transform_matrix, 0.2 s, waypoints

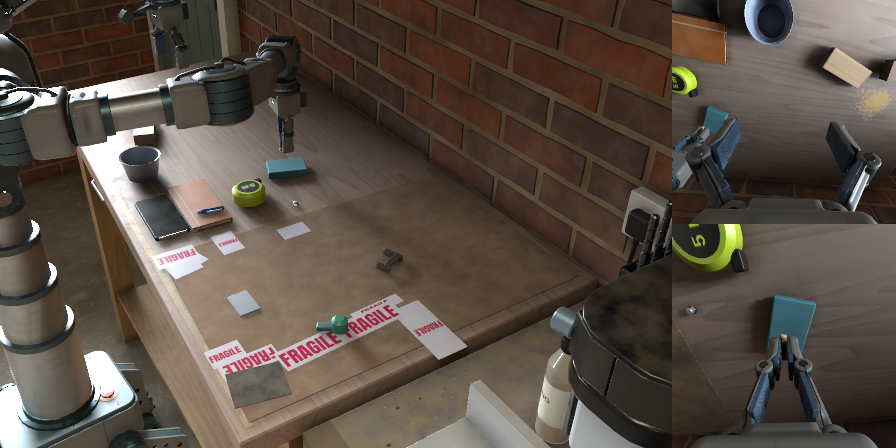R 595 -156 973, -1 0 -100, 23 97 -1, 6. L 448 72 1136, 0 0 -100, 0 100 0, 96. Base. Camera -182 -1422 1760, 48 67 -56, 81 -59 -1
right matrix: -0.974 0.225 -0.011 0.595 0.225 0.974 -0.004 -0.156 0.010 -0.007 -1.000 0.973; gripper: 0.006
left matrix: -1.000 -0.001 -0.003 0.448 -0.001 1.000 0.001 0.072 0.003 0.001 -1.000 1.136; gripper: 0.096
base: 0.000 0.000 0.000

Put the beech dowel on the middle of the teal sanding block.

right matrix: -0.974 0.225 -0.002 0.598 0.225 0.974 -0.004 -0.156 0.001 -0.004 -1.000 0.965; gripper: 0.000
left matrix: -1.000 -0.001 -0.002 0.447 -0.001 1.000 0.002 0.071 0.002 0.002 -1.000 1.137
